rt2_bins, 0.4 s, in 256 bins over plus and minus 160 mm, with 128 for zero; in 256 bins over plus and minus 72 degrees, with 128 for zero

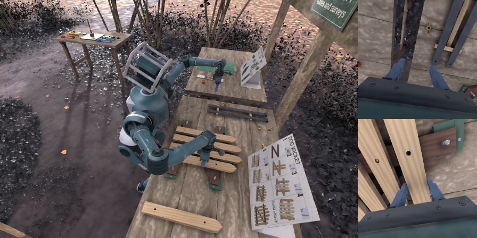R 428 -222 56, 0 0 -100, 0 -100 0, 49. L 433 451 141, 0 0 -100, -1 -100 0, 64. Base. Camera 407 -818 922, -16 71 -68, 97 24 2

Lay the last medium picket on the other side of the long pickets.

0 129 128 125 128 127 127 163 128 128 128 128 128 128 106 128 128 128
